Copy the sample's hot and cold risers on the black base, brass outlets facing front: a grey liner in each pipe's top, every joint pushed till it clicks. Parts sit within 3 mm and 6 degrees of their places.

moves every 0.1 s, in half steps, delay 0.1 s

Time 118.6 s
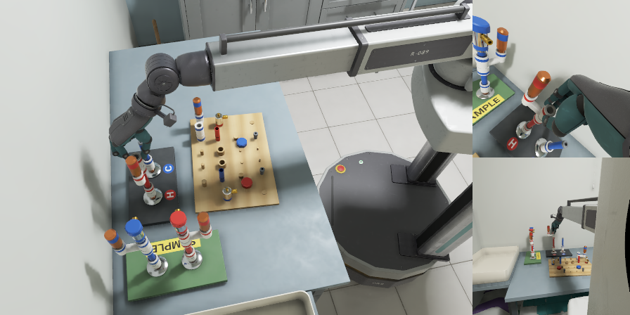C557 R437689376503599487407498464016t513530622i524560622m504562623r492529564l483531556e485642402

hold
R500506503500502500500
R500516503500504500500
R500524500499504498500
R500524500
R500520503
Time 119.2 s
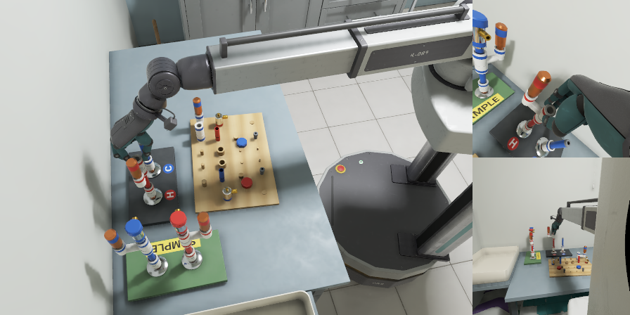C557 R437693376503599487406499467016t513530622i524560622m504562623r492529564l483531556e485646401

R500516503
R501514502
R501516502500500500500
hold
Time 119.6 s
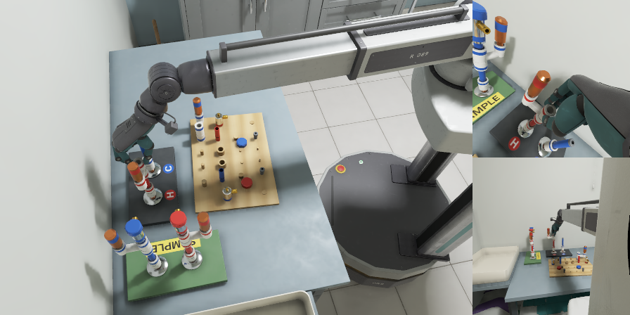C557 R437695376503599487406498467016t513530622i524560622m504561623r492529564l483531556e485648401

hold
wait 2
Rt506532485i497484495
hold
hold
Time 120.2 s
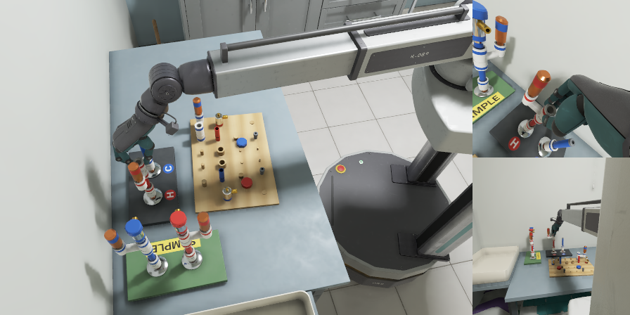C557 R437695376503599487406498467016t514530622i523560622m504561623r492529564l483531556e485648401

hold
hold
hold
hold
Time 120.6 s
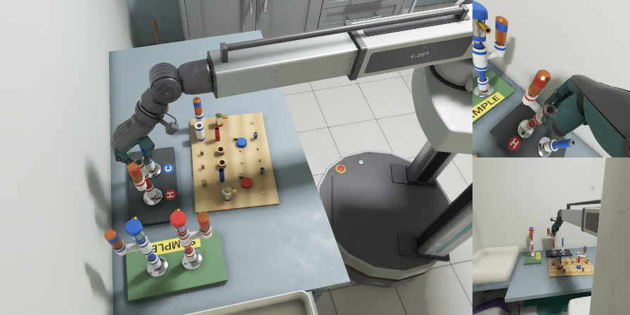C557 R437695376503599487406498467016t514530622i523560622m504561623r492529564l483531556e485648401

hold
R500516503t505533484i498485495m501484492
R500520503
R500522503
